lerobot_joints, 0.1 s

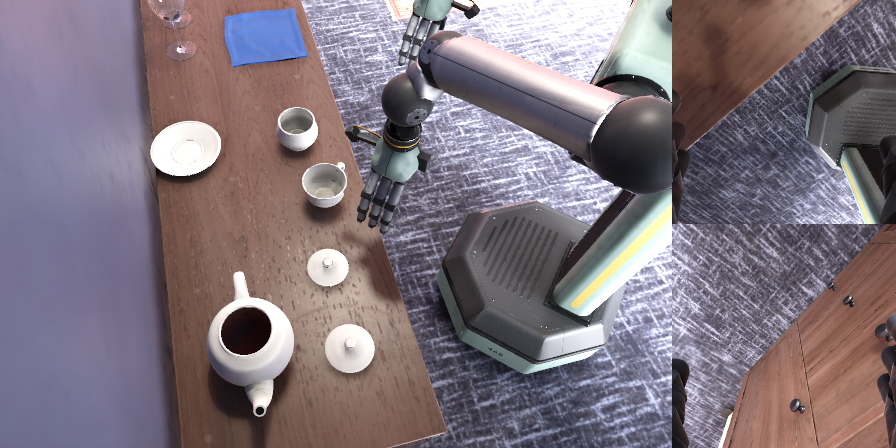R joints 130 3 -110 92 -71 40 89, 484 37 910, 0 0 -100, 0 100 0, 126, tips 0 -75 145, 23 74 147, 0 74 147, -23 74 147. L joints 6 134 -1 127 -64 37 -138, 365 425 904, 0 0 -100, 0 -100 0, 126, tips 0 76 145, 23 -74 147, 0 -74 147, -23 -74 147. Torso joints 522. Camera 177 952 1697, 26 -44 -86, -86 -51 1
{"right_j1.pos": 130.5, "right_j2.pos": 3.4, "right_j3.pos": -110.0, "right_j4.pos": 92.5, "right_j5.pos": -70.9, "right_j6.pos": 39.6, "right_j7.pos": 88.7, "right_grip.pos": 100, "right_thumb_x.pos": 0.0, "right_thumb_y.pos": -75.3, "right_thumb_z.pos": 145.1, "right_index_x.pos": 23.0, "right_index_y.pos": 73.6, "right_index_z.pos": 146.7, "right_middle_x.pos": 0.0, "right_middle_y.pos": 73.6, "right_middle_z.pos": 146.7, "right_ring_x.pos": -23.0, "right_ring_y.pos": 73.6, "right_ring_z.pos": 146.7, "left_j1.pos": 5.7, "left_j2.pos": 133.7, "left_j3.pos": -1.4, "left_j4.pos": 126.5, "left_j5.pos": -64.5, "left_j6.pos": 36.9, "left_j7.pos": -137.6, "left_grip.pos": 100, "left_thumb_x.pos": 0.0, "left_thumb_y.pos": 75.7, "left_thumb_z.pos": 144.9, "left_index_x.pos": 23.0, "left_index_y.pos": -74.1, "left_index_z.pos": 146.5, "left_middle_x.pos": 0.0, "left_middle_y.pos": -74.1, "left_middle_z.pos": 146.5, "left_ring_x.pos": -23.0, "left_ring_y.pos": -74.1, "left_ring_z.pos": 146.5, "t1.pos": 521.6}

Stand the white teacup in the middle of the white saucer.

{"right_j1.pos": 130.5, "right_j2.pos": 3.4, "right_j3.pos": -110.0, "right_j4.pos": 92.5, "right_j5.pos": -70.8, "right_j6.pos": 39.5, "right_j7.pos": 88.7, "right_grip.pos": 100, "right_thumb_x.pos": 0.0, "right_thumb_y.pos": -75.3, "right_thumb_z.pos": 145.1, "right_index_x.pos": 23.0, "right_index_y.pos": 73.6, "right_index_z.pos": 146.8, "right_middle_x.pos": 0.0, "right_middle_y.pos": 73.6, "right_middle_z.pos": 146.8, "right_ring_x.pos": -23.0, "right_ring_y.pos": 73.6, "right_ring_z.pos": 146.8, "left_j1.pos": 5.7, "left_j2.pos": 133.5, "left_j3.pos": -1.1, "left_j4.pos": 126.8, "left_j5.pos": -64.3, "left_j6.pos": 36.0, "left_j7.pos": -136.1, "left_grip.pos": 100, "left_thumb_x.pos": 0.0, "left_thumb_y.pos": 71.7, "left_thumb_z.pos": 144.9, "left_index_x.pos": 23.0, "left_index_y.pos": -70.1, "left_index_z.pos": 146.5, "left_middle_x.pos": 0.0, "left_middle_y.pos": -70.1, "left_middle_z.pos": 146.5, "left_ring_x.pos": -23.0, "left_ring_y.pos": -70.1, "left_ring_z.pos": 146.5, "t1.pos": 521.6}
